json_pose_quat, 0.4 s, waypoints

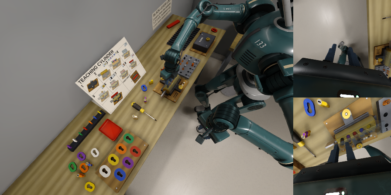R 500 91 130, 0 1 -100, -71 -71 -1, 21. L 351 421 216, 0 0 -100, 50 -86 0, 36. Base. Camera 556 572 823, 9 -46 -88, -100 -7 -7
{"right": {"position": [0.500, 0.091, 0.130], "rotation": [0.006, -0.923, 0.384, 0.000], "gripper": 0.021}, "left": {"position": [0.351, 0.421, 0.216], "rotation": [0.002, -0.965, -0.261, 0.001], "gripper": 0.036}, "base": [0.000, 0.000, 0.000]}

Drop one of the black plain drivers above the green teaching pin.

{"right": {"position": [0.498, 0.088, 0.137], "rotation": [0.004, -0.923, 0.385, -0.001]}}
